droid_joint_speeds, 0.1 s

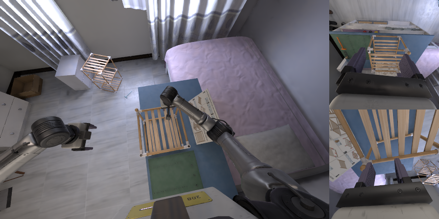R joints 32 14 -46 91 33 -104 -133, 489 -82 377, 0 0 -100, 1 100 0, 50. L joints 38 74 -49 136 75 -90 139, 337 321 543, 0 -5 -100, 99 -14 1, 84. Torso joints 721. Base. Camera 215 -10 1064, 36 -6 -93, -17 -98 0

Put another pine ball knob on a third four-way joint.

[-0.24, 0.55, -0.33, 0.98, 0.29, -0.10, 0.62, 0.45, 0.00, -0.01, 0.00, 0.00, 0.00, -0.01, 0.01, 0.10, -0.001, 0.000, 0.000, 0.00]
